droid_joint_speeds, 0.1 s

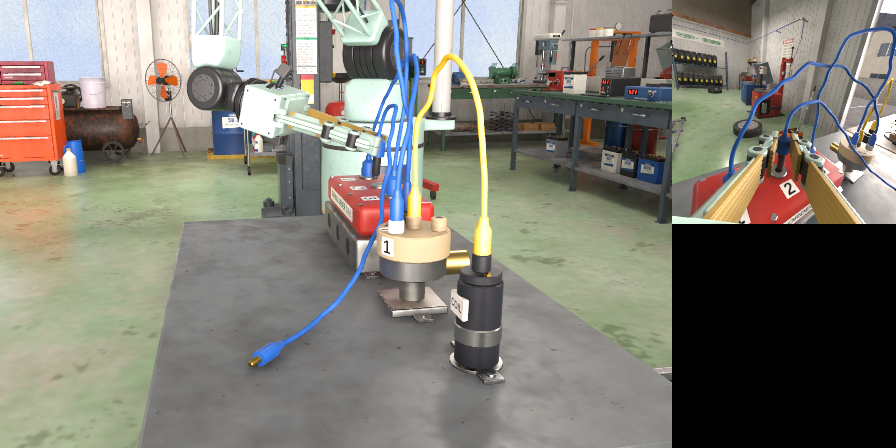R joints 45 49 125 79 76 6, 651 -167 193, 56 79 -26, 81 -58 -1, 22. Torso joints 146. Camera 1737 -433 331, -95 18 -25, 19 98 -1

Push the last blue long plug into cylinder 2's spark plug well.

[0.00, 0.00, 0.00, 0.00, 0.00, 0.00, 1.00, 0.000]
